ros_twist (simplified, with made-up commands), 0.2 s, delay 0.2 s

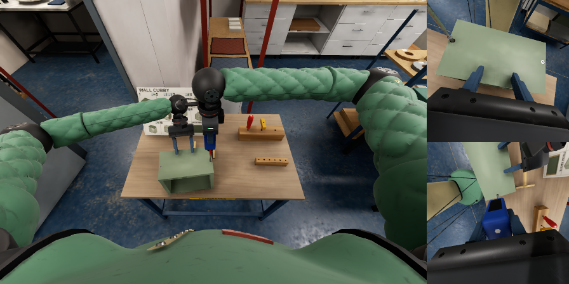R 493 13 391, 0 0 -100, 100 7 0, 42. L 538 135 215, -65 -9 -76, -14 99 0, 60. Base. Head 0 54. Camera 133 1 860, 58 0 -82, 0 -100 0

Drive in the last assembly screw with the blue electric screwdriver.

right_twist: {linear: {x: 0.004, y: 0.001, z: -0.005}, angular: {x: 0.00, y: 0.00, z: 0.00}}
right_gripper: {position: 0.001}
left_twist: {linear: {x: 0.000, y: 0.000, z: 0.000}, angular: {x: 0.00, y: 0.00, z: 0.00}}
left_gripper: {position: 0.060}
cmd_vel: {linear: {x: 0.000, y: 0.000}, angular: {z: 0.00}}
head: {pan: 0.00, tilt: 0.00}
